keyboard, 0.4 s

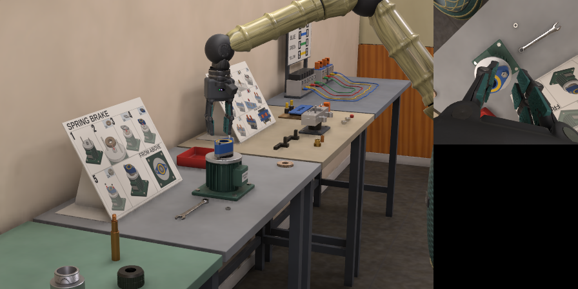R 6 467 2029, -1 100 -1, -97 -1 -23, 38. Camera 680, 0 25 97, 100 0 0

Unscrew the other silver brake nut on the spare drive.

> a2 f10 w4 e5
